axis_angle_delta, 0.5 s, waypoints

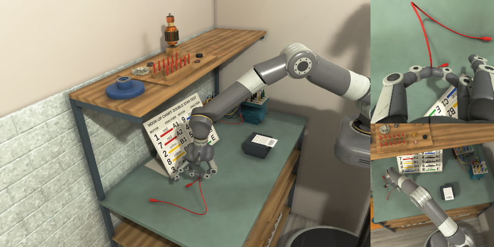R 638 375 104, 5 3 -100, 94 33 6, 0, tips 0 -11 158, 30 95 176, 0 6 161, -30 97 175. Base. Camera 160 1200 910, 47 -73 -49, -86 -51 -6

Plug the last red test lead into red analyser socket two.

position: -4.0 -4.6 2.9; rotation: -0.05 0.05 -1.00 47.9; thumb: 0.0 1.6 -1.1; index: 0.0 0.0 0.0; middle: 0.0 -2.6 -2.0; ring: 0.0 -0.2 0.1
base: 0.0 0.0 0.0
